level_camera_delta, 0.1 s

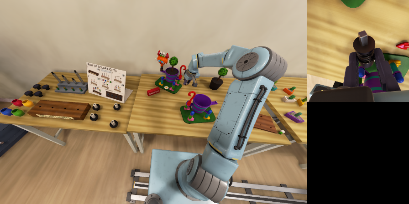R 241 509 598, -13 98 13, 93 7 37, 24. Base. Camera 692, 0 78 63, 100 0 0

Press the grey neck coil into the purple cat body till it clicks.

R521488482510488511490 B500500500
